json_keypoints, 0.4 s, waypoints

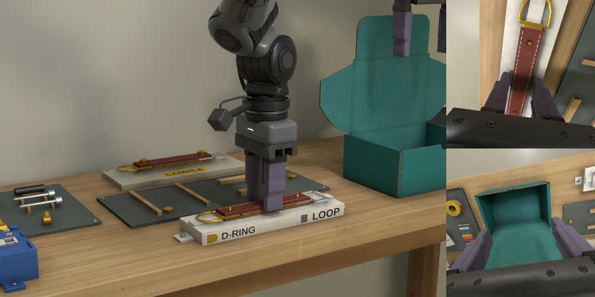R 253 20 237, 0 0 -100, 0 100 0, 94. L 230 357 34, 0 0 -100, 100 -1 0, 36. Base. Camera -568 900 358, 83 -49 -25, -51 -86 0
{"right": {"points": [253.1, 19.8, 357.2, 253.1, -37.2, 237.2, 253.1, 76.8, 237.2]}, "left": {"points": [230.1, 356.7, 154.2, 258.0, 356.6, 34.2, 202.1, 357.4, 34.2]}, "base": [0.0, 0.0, 0.000]}

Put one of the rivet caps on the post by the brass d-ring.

{"left": {"points": [230.0, 356.8, 163.7, 261.0, 356.6, 43.7, 199.1, 357.5, 43.7]}, "base": [0.1, 0.0, 0.000]}
